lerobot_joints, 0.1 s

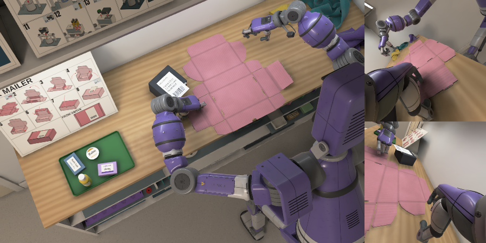R joints 108 31 -56 65 86 -70 -29, 675 -125 75, 5 7 -100, 57 81 8, 30, tips 16 16 107, 16 78 107, 6 44 74, -11 40 66. L joints 86 54 -43 81 107 -88 -71, 519 262 -1, -1 -9 -100, 0 100 -9, 30, tips 15 -16 107, 16 -78 108, 6 -44 74, -10 -40 67. Torso joints 330. Base. Camera 43 575 1367, 32 -18 -93, -47 -89 1
{"right_j1.pos": 107.6, "right_j2.pos": 31.1, "right_j3.pos": -55.7, "right_j4.pos": 65.2, "right_j5.pos": 85.7, "right_j6.pos": -70.0, "right_j7.pos": -28.8, "right_grip.pos": 31, "right_thumb_x.pos": 15.6, "right_thumb_y.pos": 16.2, "right_thumb_z.pos": 106.8, "right_index_x.pos": 16.0, "right_index_y.pos": 78.1, "right_index_z.pos": 107.1, "right_middle_x.pos": 6.2, "right_middle_y.pos": 43.7, "right_middle_z.pos": 74.1, "right_ring_x.pos": -10.5, "right_ring_y.pos": 40.2, "right_ring_z.pos": 65.7, "left_j1.pos": 85.8, "left_j2.pos": 54.2, "left_j3.pos": -43.1, "left_j4.pos": 80.8, "left_j5.pos": 106.9, "left_j6.pos": -88.0, "left_j7.pos": -71.0, "left_grip.pos": 31, "left_thumb_x.pos": 15.5, "left_thumb_y.pos": -16.2, "left_thumb_z.pos": 107.0, "left_index_x.pos": 16.0, "left_index_y.pos": -78.4, "left_index_z.pos": 107.7, "left_middle_x.pos": 6.2, "left_middle_y.pos": -43.6, "left_middle_z.pos": 74.1, "left_ring_x.pos": -10.4, "left_ring_y.pos": -40.5, "left_ring_z.pos": 66.5, "t1.pos": 330.1, "forward.pos": 0.0, "left.pos": 0.0, "turn_left.pos": 0.0}

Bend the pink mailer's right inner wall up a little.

{"right_j1.pos": 107.6, "right_j2.pos": 31.0, "right_j3.pos": -55.7, "right_j4.pos": 65.2, "right_j5.pos": 85.7, "right_j6.pos": -70.0, "right_j7.pos": -28.8, "right_grip.pos": 31, "right_thumb_x.pos": 15.5, "right_thumb_y.pos": 16.2, "right_thumb_z.pos": 106.8, "right_index_x.pos": 16.0, "right_index_y.pos": 78.2, "right_index_z.pos": 107.1, "right_middle_x.pos": 6.2, "right_middle_y.pos": 43.7, "right_middle_z.pos": 74.4, "right_ring_x.pos": -10.5, "right_ring_y.pos": 40.2, "right_ring_z.pos": 65.8, "left_j1.pos": 85.5, "left_j2.pos": 53.5, "left_j3.pos": -43.2, "left_j4.pos": 82.2, "left_j5.pos": 106.4, "left_j6.pos": -87.1, "left_j7.pos": -69.4, "left_grip.pos": 31, "left_thumb_x.pos": 15.5, "left_thumb_y.pos": -16.2, "left_thumb_z.pos": 107.4, "left_index_x.pos": 16.0, "left_index_y.pos": -78.2, "left_index_z.pos": 107.7, "left_middle_x.pos": 6.2, "left_middle_y.pos": -43.6, "left_middle_z.pos": 74.4, "left_ring_x.pos": -10.4, "left_ring_y.pos": -40.5, "left_ring_z.pos": 66.6, "t1.pos": 330.0, "forward.pos": 0.0, "left.pos": 0.0, "turn_left.pos": 0.0}
